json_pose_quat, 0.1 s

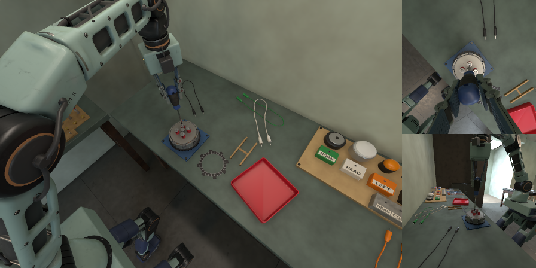R 551 131 257, 0 1 -100, 93 -38 -1, 31. Base. Camera 316 -253 689, 35 41 -84, 66 -75 -9
{"arm": {"position": [0.551, 0.131, 0.257], "rotation": [0.004, -0.830, -0.558, -0.001], "gripper": 0.031}, "base": [0.000, 0.000, 0.000]}

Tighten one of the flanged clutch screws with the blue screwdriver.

{"arm": {"position": [0.551, 0.130, 0.258], "rotation": [0.008, -0.660, -0.751, -0.002], "gripper": 0.023}}
